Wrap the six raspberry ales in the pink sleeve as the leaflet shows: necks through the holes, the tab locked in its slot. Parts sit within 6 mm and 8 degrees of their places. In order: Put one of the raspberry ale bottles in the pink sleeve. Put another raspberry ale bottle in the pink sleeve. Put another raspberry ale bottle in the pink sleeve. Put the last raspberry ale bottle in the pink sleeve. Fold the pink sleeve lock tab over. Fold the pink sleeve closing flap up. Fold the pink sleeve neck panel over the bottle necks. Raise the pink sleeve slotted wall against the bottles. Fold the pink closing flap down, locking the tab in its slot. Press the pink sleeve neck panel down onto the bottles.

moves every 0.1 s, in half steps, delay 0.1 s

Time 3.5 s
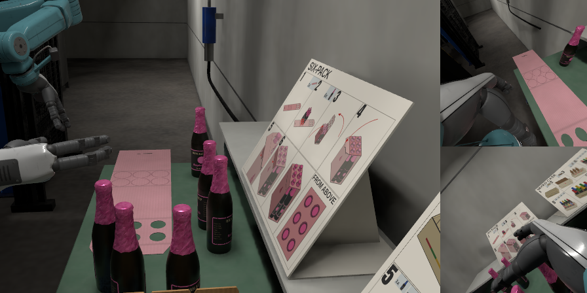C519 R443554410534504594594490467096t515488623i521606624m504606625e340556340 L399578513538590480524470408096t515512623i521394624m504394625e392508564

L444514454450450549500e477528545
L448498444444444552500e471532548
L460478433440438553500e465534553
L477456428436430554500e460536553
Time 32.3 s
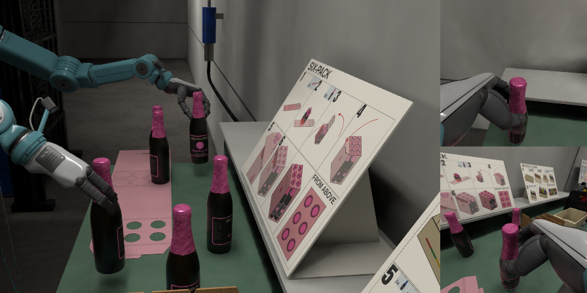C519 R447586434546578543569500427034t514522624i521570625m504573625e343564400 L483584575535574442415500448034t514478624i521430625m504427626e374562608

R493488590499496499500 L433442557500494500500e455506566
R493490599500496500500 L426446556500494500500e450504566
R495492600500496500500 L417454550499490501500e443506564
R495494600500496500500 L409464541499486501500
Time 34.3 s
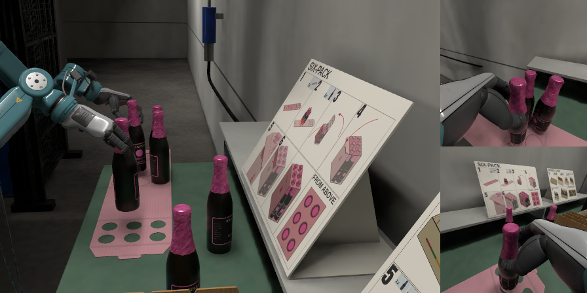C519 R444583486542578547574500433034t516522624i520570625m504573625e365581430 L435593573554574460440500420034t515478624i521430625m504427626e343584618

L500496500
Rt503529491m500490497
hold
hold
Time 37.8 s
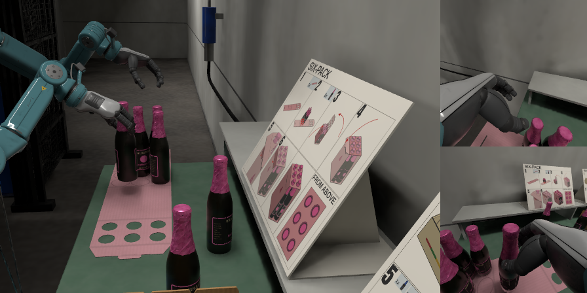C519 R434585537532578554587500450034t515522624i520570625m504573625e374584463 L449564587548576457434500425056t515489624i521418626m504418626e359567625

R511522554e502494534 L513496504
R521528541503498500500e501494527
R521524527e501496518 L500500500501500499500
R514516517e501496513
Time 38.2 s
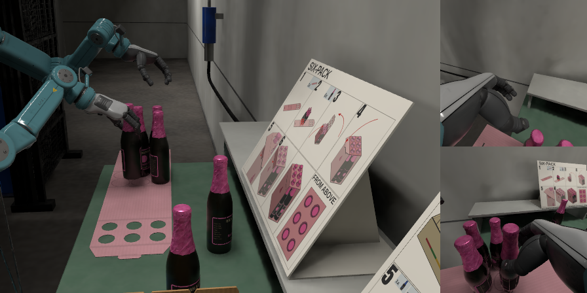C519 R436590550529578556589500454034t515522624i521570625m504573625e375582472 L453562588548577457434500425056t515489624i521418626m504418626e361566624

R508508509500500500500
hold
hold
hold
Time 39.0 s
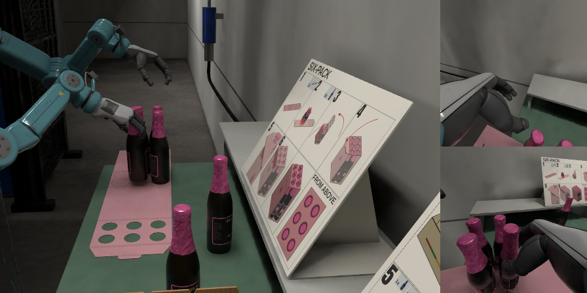C519 R438593553529578556589500454034t514522624i521570625m504573625e375582474 L453562588549577458434500425056t515489624i521418626m504418626e361566624

hold
hold
R500500503
R503504506
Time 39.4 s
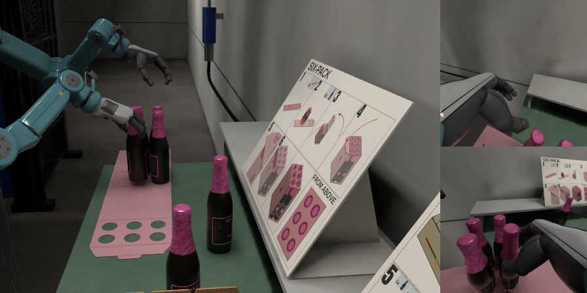C519 R438593553529578556589500454034t514522624i521570625m504573625e375582474 L453562588549577458434500425056t515489624i521418626m504418626e361566624

R504510510
R504512510
R501510504
R499508501t503522494i500487496m500492497
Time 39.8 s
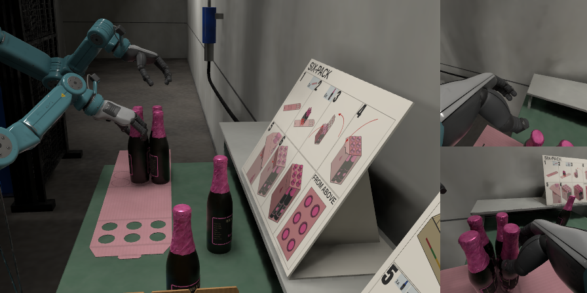C519 R439595555529578556589500454034t514522624i521570625m504573625e375582475 L453562588549577458434500425056t515489624i521418626m504418626e361566624

Rt501508499i500495499m500497499
R500500500t500499500i500501500m500501500
Rt500499500i500501500m500501500
Rt500499500i500502500m500502500
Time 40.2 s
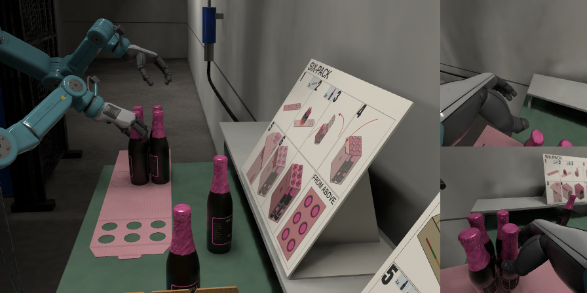C519 R439597555529577556589500454038t514520625i521572625m504574625e374582475 L453562588549577458434500425056t515489624i521418626m504418626e361566624

Rt500498500i500502500m500502500
Rt500494500i500505500m500505500
Rt500495500i500505500m500504500
Rt501497500m500501500
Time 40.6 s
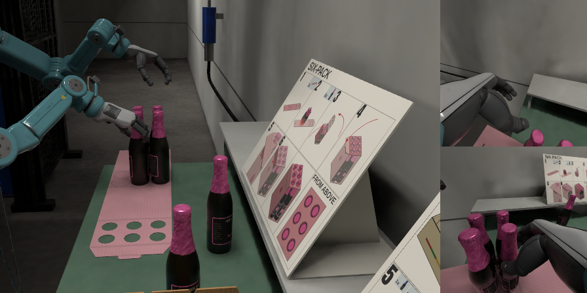C519 R439596555529577556589500454043t514518625i521574625m504577625e374582475 L453562588549577458434500425056t515489624i521418626m504418626e361566624

Rt501500500i500501500
hold
hold
R503502500
R504504499t500503500i500497500m501497500
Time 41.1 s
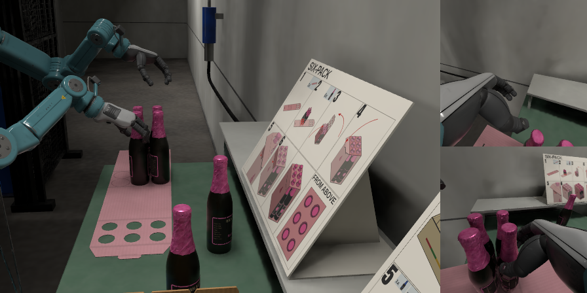C519 R439597555529577556589500454047t515516624i521578625m504578625e374582475 L453562588549577458434500425056t515489624i521418626m504418626e361566624

R503504500t500505500i500495500m501495500
Rt500505500i500495500m500495500
Rt499500500i500495500m500495500
Rt500499500i500495500m500499500
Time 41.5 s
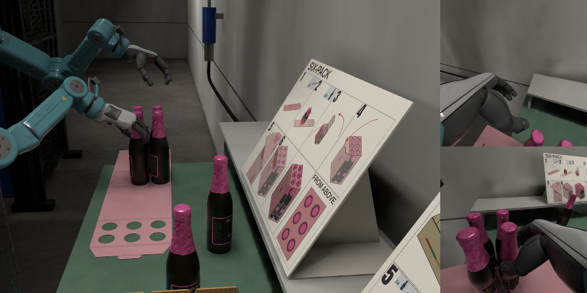C519 R440597555529577556589500454039t515518625i521572626m504573626e374582475 L453562588549577458434500425056t515489624i521418626m504418626e361566624

Ri500495500
Rt500506499i500497499m500497499
Rt501519496i499491497m500493498
Rt502529492i499484495m500490497
Rt502531491i499482495m500490497
Ri499481494m500489496
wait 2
Rm501489497
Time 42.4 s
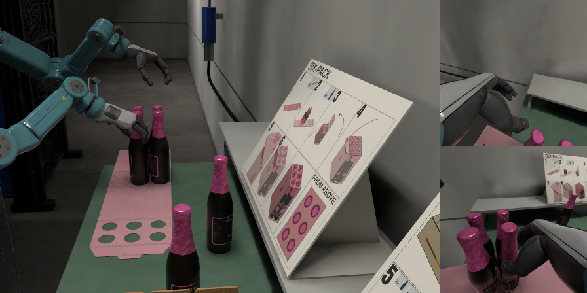C519 R440597555529577556589500454035t515521624i521569625m504572625e374582475 L453562588549577458434500425056t515489624i521418626m504418626e361566624

hold
R500496500
R500492500
R500490500
R500486500
hold
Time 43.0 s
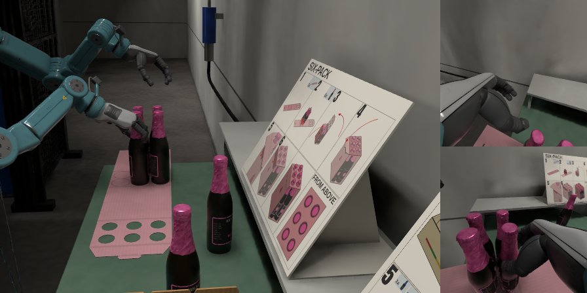C519 R440597555529578556589500454035t514520624i521569625m504572625e374582475 L453562588548577458434500425056t515489624i521418626m504418626e361566624

hold
hold
R500494500
hold
hold
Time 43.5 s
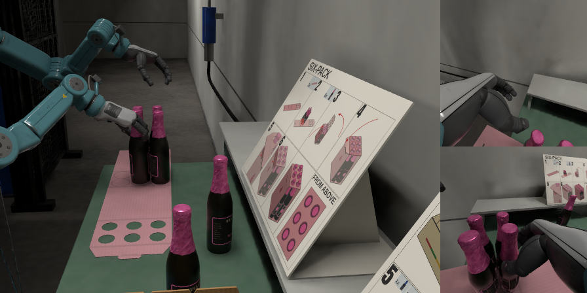C519 R440596555529578556589500454035t514520624i521569625m504572625e375581476 L453562588549577458434500425056t515489624i521418626m504418626e361566624

R497496503
R496500504
R497504503
R500506500t502516497i500491498m500494498
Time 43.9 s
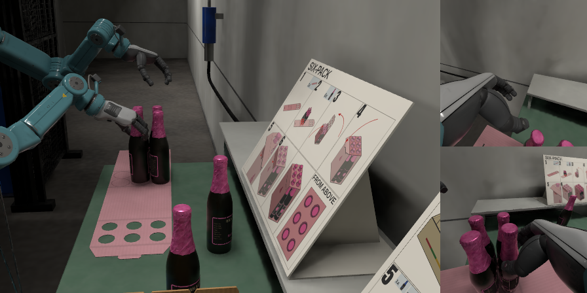C519 R440596555529578556589500454035t514520624i521569625m504572625e374582476 L453562588549577458434500425056t515489624i521418626m504418626e361566624

R499502499t499500500i500499500m500499500
R499500499t500499500i500501500m500501500
Rt500499500i500502500m500502500
Rt501499500i500502500m500503500
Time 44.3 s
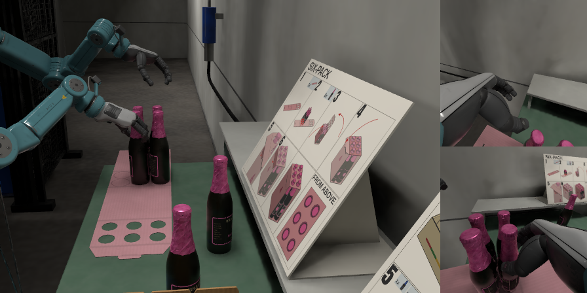C519 R440596555529577556589500454038t513519624i521570625m504572626e374582476 L453562588549577458434500425056t515489624i521418626m504418626e361566624

Rt501497500i500502500m500503500
Rt501496500i500506500m500504500
Rt501497500i500506500
Rt501499500i500504500
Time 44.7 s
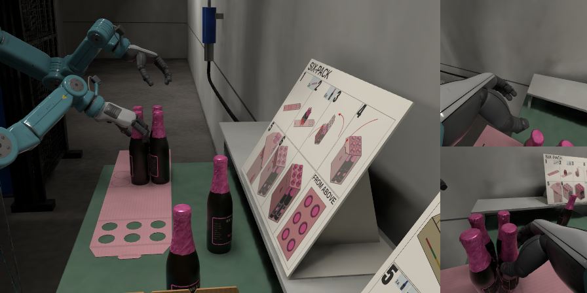C519 R440596555529577556589500454044t514516624i521574625m504576626e374582476 L453562588549577458434500425056t515489624i521418626m504418626e361566624

hold
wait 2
R496488493t500496500i500504500m500504500
R490472482
R483450466e512498475
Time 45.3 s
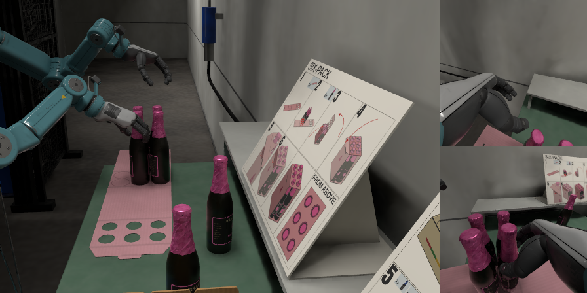C519 R439596555529577556589500454049t515515624i521579625m504579626e374582476 L453562588549577458434500425056t515489624i521418626m504418626e361566624

R481438455e514496469
R491440448500502500500e513494470
R505452442500504500500e513494468
R523464430500506500500e513492459
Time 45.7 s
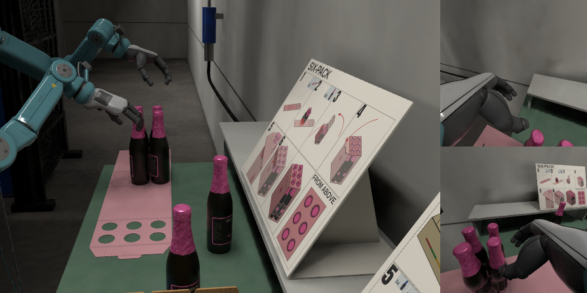C519 R436582544530577556588500453055t515512624i521582625m504582626e377581468 L453562588549577458434500425056t515489624i521418626m504418626e361566624

R539472420500508500500e515488449
R545474414500508500500e519482439
R545476414500508500500e515482441
R545478420501510499500e509484449
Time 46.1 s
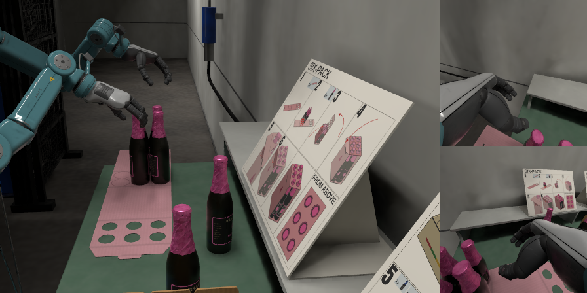C519 R443577529533577555586500449055t515512624i521582625m504582626e380579459 L453562588549577458434500425056t515489624i521418626m504418626e361566624

R540478427501508499500
R527486448500506500500
R514492472500504500500
R506498489
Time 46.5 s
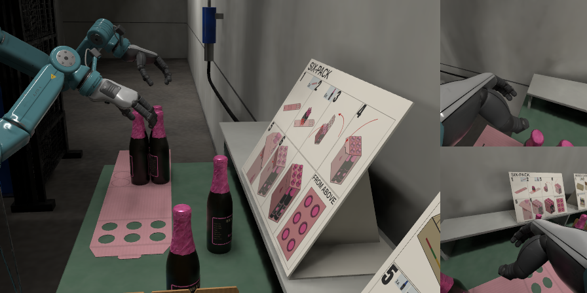C519 R452573514536577553583500444055t515512624i521582625m504582626e381576449 L453562588549577458434500425056t515489624i521418626m504418626e361566624

hold
R500500500
hold
hold
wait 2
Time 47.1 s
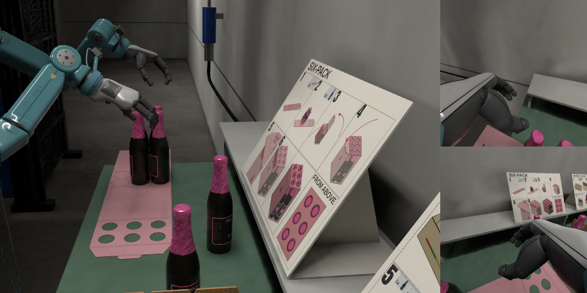C519 R452572512536577553583500444055t515512624i521582625m504582626e381576449 L453562588549577458434500425056t515489624i521418626m504418626e361566624

R501500501
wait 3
B501497498
B504488493
B508476486
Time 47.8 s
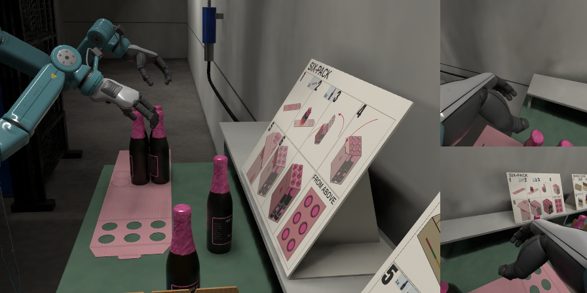C519 R453572512537577553582500443055t515512624i521582625m504582626e381576448 L453562588549576458434500425056t515489624i521418626m504418626e361566623

B512465478
B514455472
B516448468
B518444465
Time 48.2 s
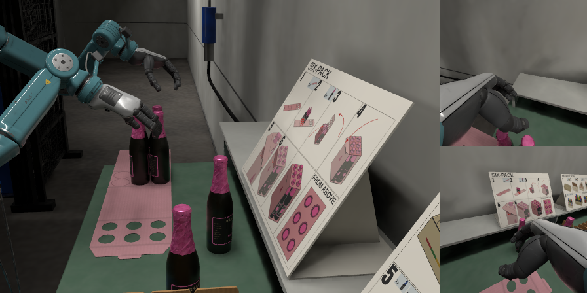C519 R459572484540577550578500437055t515512624i521582625m504582626e383576422 L465563559545577454428500430056t515489624i521418626m504418626e379566598

B519442464
R500502500 B518443465
B517447467
B515453470
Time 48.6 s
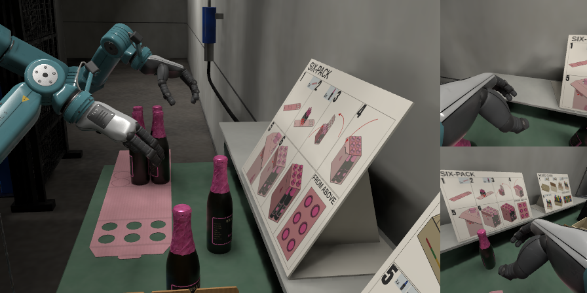C519 R465573442546577545570500429055t515512624i521582625m504582626e382576389 L479562516540577450421500439056t515489624i521418626m504418626e398566565

B512461476
B509472482
B506484489
hold
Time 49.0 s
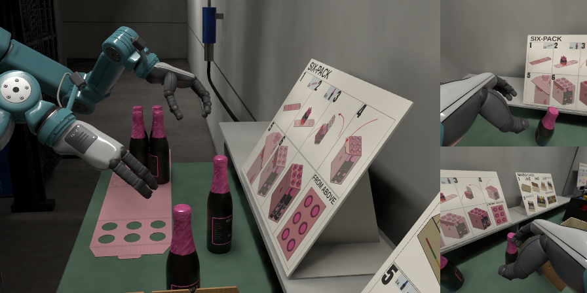C519 R465573415549576542565500424055t515512624i521582625m504582626e380576372 L485562488536577447417501444056t515489624i521418626m504418626e406566546

hold
hold
hold
hold
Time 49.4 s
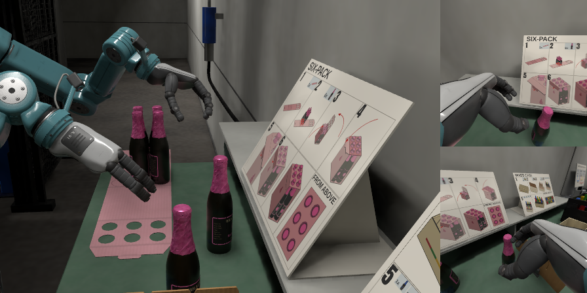C519 R465572416549577542565500424055t515512624i521582625m504582626e380576372 L485562489536577447417500444056t515489624i521418626m504418626e406566547

hold
hold
R504498490500502500500 L506506489500498500500
R513496476501506499500 L514516475499496499500
